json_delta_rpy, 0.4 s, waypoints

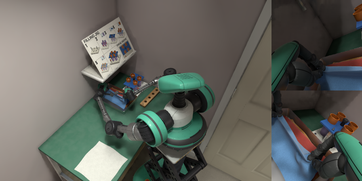R 549 31 77, 27 7 -96, 75 -64 17, 0, tips 14 45 121, 27 50 126, 6 60 123, -10 43 56, -22 42 51. L 722 95 77, 34 -41 -85, -64 55 -53, 0, tips 15 -42 123, 26 -48 125, 5 -55 122, -10 -43 56, -22 -42 51. Base. Camera -399 658 1273, 56 -44 -70, -61 -80 1

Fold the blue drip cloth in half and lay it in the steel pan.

{"right": {"position": {"x": 6.7, "y": -19.3, "z": -17.9}, "rotation": {"roll": 0.1, "pitch": 0.2, "yaw": 0.3}, "thumb": {"thumb_x": 4.5, "thumb_y": 17.9, "thumb_z": -9.3}, "index": {"index_x": -8.6, "index_y": -17.5, "index_z": -8.2}, "middle": {"middle_x": -0.4, "middle_y": -4.8, "middle_z": -2.0}, "ring": {"ring_x": 0.1, "ring_y": -0.4, "ring_z": -0.1}, "little": {"little_x": 0.3, "little_y": 0.0, "little_z": 0.0}}, "left": {"position": {"x": 8.6, "y": -18.9, "z": -15.6}, "rotation": {"roll": 0.1, "pitch": -0.3, "yaw": 0.2}, "thumb": {"thumb_x": 3.5, "thumb_y": -25.1, "thumb_z": -12.3}, "index": {"index_x": -7.3, "index_y": 14.4, "index_z": -7.1}, "middle": {"middle_x": 0.0, "middle_y": 6.2, "middle_z": -2.8}, "ring": {"ring_x": -0.4, "ring_y": 0.4, "ring_z": -0.6}, "little": {"little_x": 0.6, "little_y": 0.4, "little_z": 0.4}}}
